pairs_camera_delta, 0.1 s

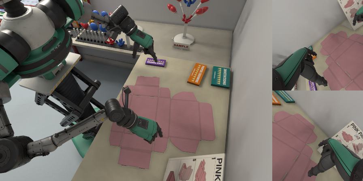R 47 177 661, 6 60 80, 98 10 -15, 67, tips 15 -9 124, 16 102 125, 6 43 75, -10 40 66, -21 39 61. L 43 -155 770, 11 60 79, -93 -22 30, 67, tips 15 9 124, 16 -102 125, 6 -43 75, -10 -40 66, -21 -39 60. Base. Camera 773, -11 -60 -79

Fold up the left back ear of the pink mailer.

R: position x=+14 y=+11 z=+11 grip=-15 thumb thumb_x=+0 thumb_y=+12 thumb_z=+0 index index_x=+0 index_y=-12 index_z=-2 middle middle_x=+0 middle_y=+0 middle_z=+0 ring ring_x=+0 ring_y=+0 ring_z=+0 little little_x=+0 little_y=+0 little_z=-2 | L: position x=+22 y=+23 z=+24 rotation rx=+0.0 ry=-1.8 rz=-1.2 grip=-16 thumb thumb_x=+0 thumb_y=-12 thumb_z=+0 index index_x=+0 index_y=+12 index_z=-2 middle middle_x=+0 middle_y=+0 middle_z=+0 ring ring_x=+0 ring_y=+0 ring_z=+0 little little_x=+0 little_y=+0 little_z=+0 | base forward=+0 left=+0 turn_left=+0.0
